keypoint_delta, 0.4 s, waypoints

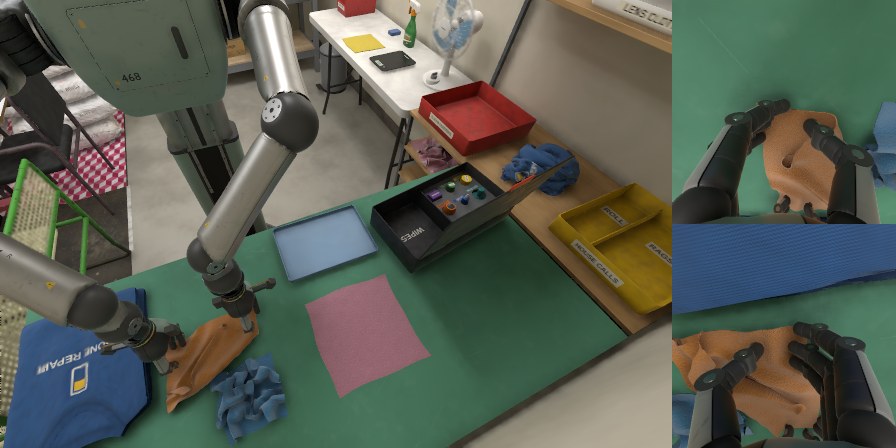R -408 801 193, 0 100 2, -36 -2 93, 27, tips 0 -33 145, 23 19 146, 0 12 146, -23 12 148. L -234 802 289, 0 100 1, 34 0 -94, 37, tips 0 32 145, 23 -2 147, 0 -23 147, -23 -29 147. Base. Camera 820, 0 81 59, 100 0 0

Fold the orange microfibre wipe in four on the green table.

R500503499493500517506501482t500513497i500494498m500493498r500493497 L500503499493500520507500482t500487498i500504497m500507499r500508498 B500500500
